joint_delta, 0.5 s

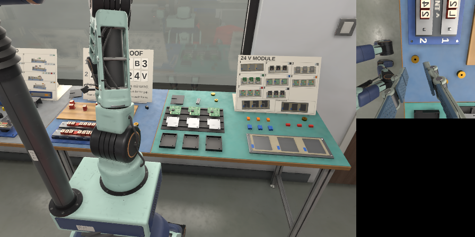R joints 10 16 40 130 -16 39 -64, 348 158 114, 1 1 -100, 97 26 1, 35. Torso joints 337. Base. Camera -451 -235 746, 80 10 -59, 11 -99 -2

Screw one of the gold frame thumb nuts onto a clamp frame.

R462549460517433447551500 B500500500
